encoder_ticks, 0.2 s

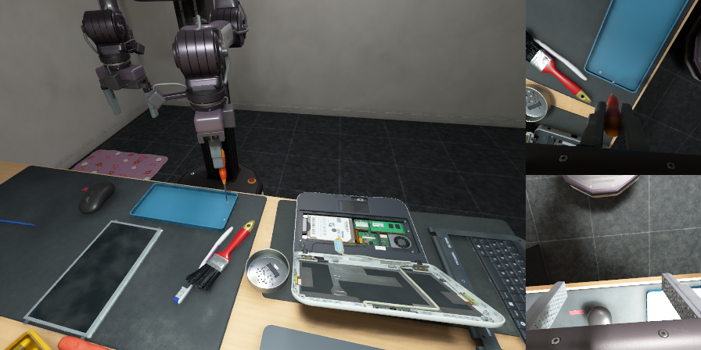R joints 14 -7 -38 91 11 -107 28, 442 32 925, 0 0 -100, 0 100 0, 110. L joints 34 7 8 63 11 -97 90, 607 342 913, 0 0 -100, -94 -35 0, 17. Torso joints 836. Camera 1023 550 1227, -75 -20 -63, -23 97 -4
2207,1969,1621,3085,2168,835,2366,110,2431,2127,2134,2763,2172,946,3069,17,836

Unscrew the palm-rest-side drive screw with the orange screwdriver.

2207,1969,1621,3085,2168,835,2366,110,2429,2120,2136,2743,2173,969,3068,0,836
